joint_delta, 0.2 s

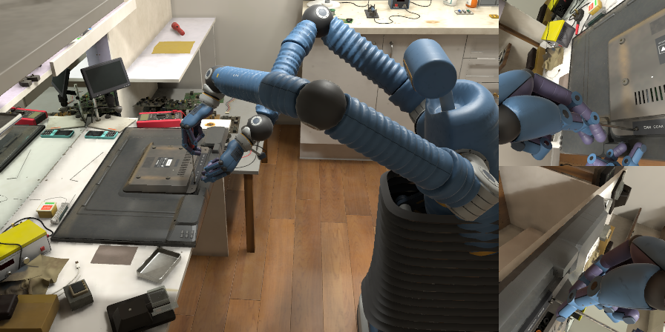R joints 146 19 -130 110 31 -28 30, 846 66 81, 85 -8 -53, 3 99 -10, 3, tips 17 29 144, 16 58 142, 6 34 81, -9 31 70. L joints 146 16 -122 85 92 -86 92, 861 63 169, -10 12 -99, -82 -57 1, 0, tips 17 -51 142, 24 -37 140, 6 -46 142, -9 -36 58. Torso joints 117. Camera 533 1428 952, 10 -85 -52, -99 -10 -3

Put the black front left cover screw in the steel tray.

R500500500500500500500501t499496499i500500500m500500501r500500500 L500500500499500500500500t497478492i494510495m498521489r500500501
